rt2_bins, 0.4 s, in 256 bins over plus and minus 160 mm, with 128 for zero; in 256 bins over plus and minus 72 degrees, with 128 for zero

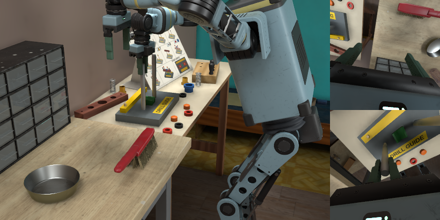R 484 71 212, 0 0 -100, -32 -95 0, 19. L 408 438 404, 0 0 -100, 0 100 0, 110. Base. Camera -208 1657 786, 32 -86 -40, -94 -35 0

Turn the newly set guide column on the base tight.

0 128 128 127 128 128 48 255 128 128 128 128 128 128 0 128 128 128
